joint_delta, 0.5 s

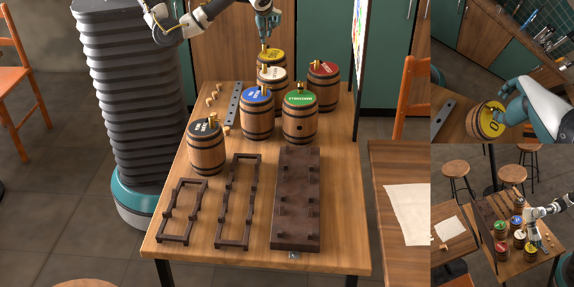R joints 22 27 101 63 -99 -50, 473 -269 210, 2 2 -100, 39 92 2, 34, tips 15 23 124, 24 71 125, 6 71 125, -10 41 64, -22 39 59. Torso joints 427. Base. Camera 235 -1785 918, 1 80 -60, 99 -8 -10

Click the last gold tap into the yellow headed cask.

R499470478468506479499t500500500i500500500m500500500r500500502l501500501
